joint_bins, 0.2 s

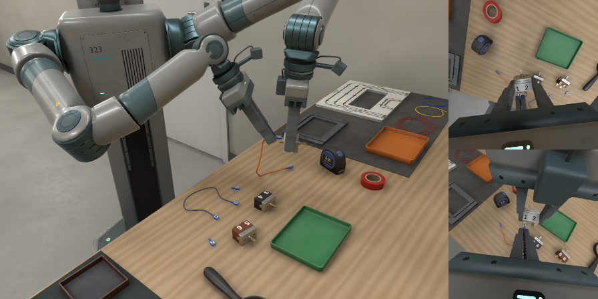R joints 75 -16 -68 93 -123 89 33, 480 345 162, 21 49 -84, 92 -40 0, 3. L joints -38 124 34 113 -65 71 104, 514 384 162, -3 -6 -100, 91 -42 0, 44. Torso joints 635. Camera 1242 54 608, -84 19 -51, 25 97 -4

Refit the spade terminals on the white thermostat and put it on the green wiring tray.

128 127 127 128 126 128 130 0 128 128 128 128 128 128 129 68 128
